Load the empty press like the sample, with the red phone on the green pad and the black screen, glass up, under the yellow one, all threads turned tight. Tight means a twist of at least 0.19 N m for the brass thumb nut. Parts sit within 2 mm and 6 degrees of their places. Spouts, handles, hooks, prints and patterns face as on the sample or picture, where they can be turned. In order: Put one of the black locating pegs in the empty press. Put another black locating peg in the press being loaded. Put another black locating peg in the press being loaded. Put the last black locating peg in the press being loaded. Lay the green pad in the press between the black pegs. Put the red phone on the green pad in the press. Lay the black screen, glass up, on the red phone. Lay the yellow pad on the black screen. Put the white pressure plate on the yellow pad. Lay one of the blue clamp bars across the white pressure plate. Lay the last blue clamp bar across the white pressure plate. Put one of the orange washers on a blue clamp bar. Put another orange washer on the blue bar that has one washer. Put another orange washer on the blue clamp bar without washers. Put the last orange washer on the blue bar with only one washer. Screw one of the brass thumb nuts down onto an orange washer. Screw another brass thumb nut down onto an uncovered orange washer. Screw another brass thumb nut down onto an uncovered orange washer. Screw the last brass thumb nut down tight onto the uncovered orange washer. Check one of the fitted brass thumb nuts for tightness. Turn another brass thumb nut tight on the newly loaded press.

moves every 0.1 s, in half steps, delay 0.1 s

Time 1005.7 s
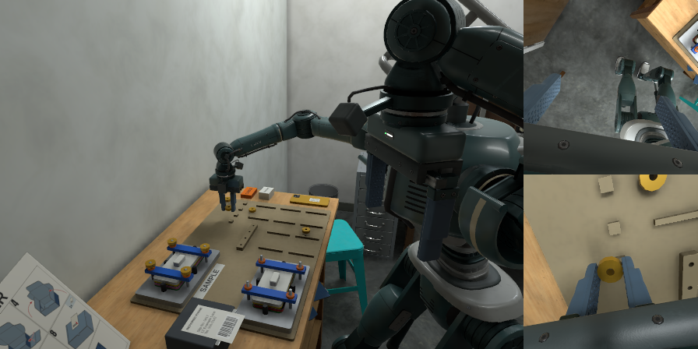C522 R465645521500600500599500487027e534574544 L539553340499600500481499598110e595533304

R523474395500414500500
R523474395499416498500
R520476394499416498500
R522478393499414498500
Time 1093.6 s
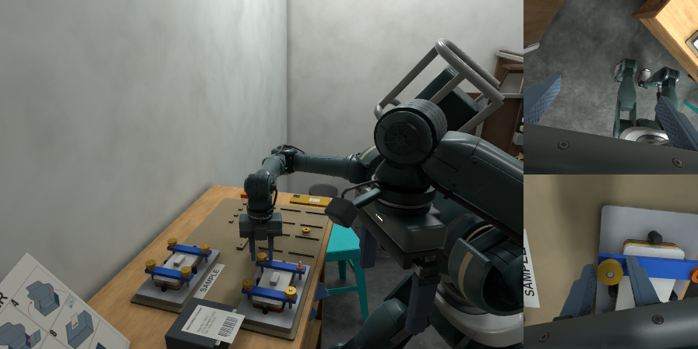C522 R495642448501600500599499511036e514598520 L539578340499600500481499598110e595558304

R500500500500394500500
R500500500499392498500
R500500500499392498500
R500500500500392500500e500496500
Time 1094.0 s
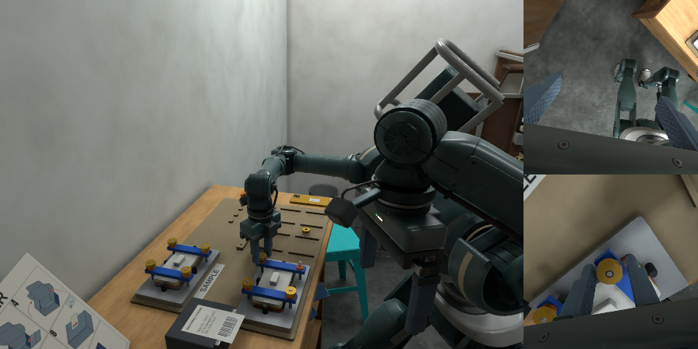C522 R495642448501600499554500584036e514598520 L539578340499600500481499598110e595558304

R500500500500392500500
R500500500500392500500
R500502500500392500500
R500500500500392500500
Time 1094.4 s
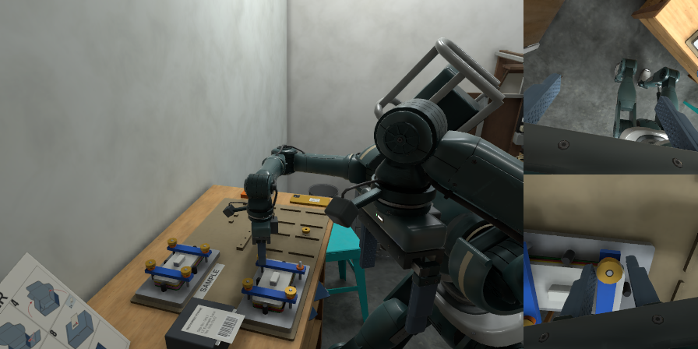C522 R495642448501600500487500599036e514598520 L539578340499600500481499598110e595558304

R500500500500394500500
R500500500500394500500
R500500500500400500487
R500500500500436500500
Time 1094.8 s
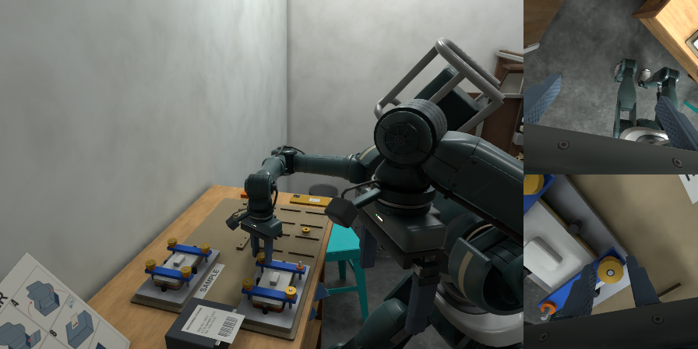C522 R495642448500600499415501553036e514598520 L539578340499600500481499598110e595558304

R500500500500484500500
R500500500500540500500e499492498
R500500500500584500500
R500500500500604500500
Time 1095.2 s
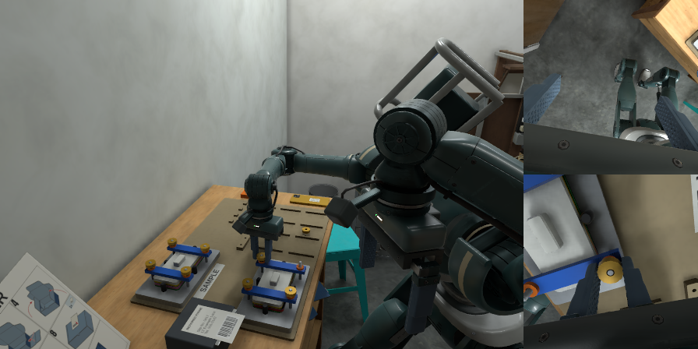C522 R495642448500600500412501548025e514598520 L539578340499600500481499598110e595558304

R500500500500608500500
R500500500500608500500
R500500500500608500500
R498500501500608500500
